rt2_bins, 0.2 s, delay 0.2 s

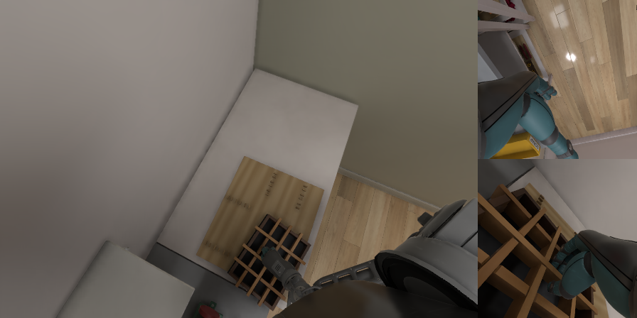R 98 -113 60, 14 -27 -95, 95 31 5, 20, tips 14 29 125, 24 64 126, 7 64 125, -10 41 60. L -337 128 158, -62 72 -32, -32 13 94, 96, tips 15 12 123, 21 -106 124, 4 -106 125, -13 -107 122. Base. Head -35 69. Camera 206 -32 969, 30 -21 -93, -57 -82 0

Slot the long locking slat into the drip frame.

0 125 124 155 128 128 128 122 127 119 128 128 137 128 128 137 128 128 128 130 128 128 128 128 128 128 0 128 128 128 128 128 128 128 128 128 128 128 128 128 128 128 128 128
